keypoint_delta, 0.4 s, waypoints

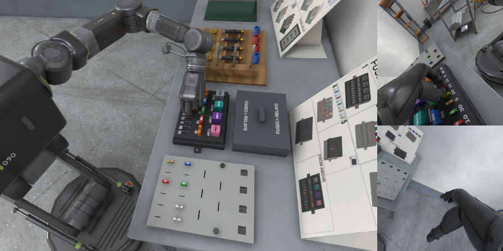R -283 333 27, 0 100 0, 90 0 -43, 96, tips 15 -12 123, 21 106 124, 4 106 125, -13 107 122, -28 104 102. L -37 610 513, -1 100 -7, 24 7 97, 0, tips 15 -39 124, 23 -54 125, 7 -53 125, -10 -43 56, -22 -42 51. Base. Camera 655, -5 81 59, 100 6 0

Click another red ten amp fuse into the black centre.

R499500500500500500500499500 L500509501499500501499500501t502483493i499508497m498511495r500500500l501501501 B500500500
